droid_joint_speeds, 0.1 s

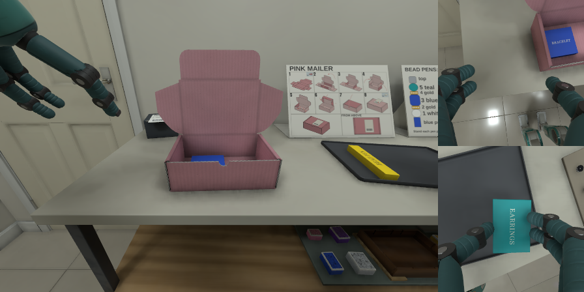R joints 80 87 -82 68 -85 63 -69, 531 -609 930, 23 -17 -96, -37 -93 7, 42, tips 0 -30 145, 12 28 146, -12 31 146. L joints 116 86 -102 140 -114 60 -13, 434 209 1009, 53 -10 -84, -18 -98 0, 90, tips 0 54 146, 12 -53 146, -12 -53 147. Torso joints 469. Base. Head 0 25. Camera 200 0 1052, 91 0 -42, 0 -100 0

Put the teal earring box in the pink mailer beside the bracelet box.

[-0.01, -0.01, 0.03, 0.00, 0.10, 0.02, -0.11, 0.78, 0.000, 0.000, 0.000, 0.000, 0.000, 0.000, 0.000, 0.000, 0.000, 0.00, -0.01, 0.00, -0.01, 0.00, 0.00, 0.00, 0.28, 0.000, 0.000, 0.000, 0.000, 0.000, 0.000, 0.000, 0.000, 0.000, 0.000, 0.000, 0.000, 0.00, 0.00, 0.00]
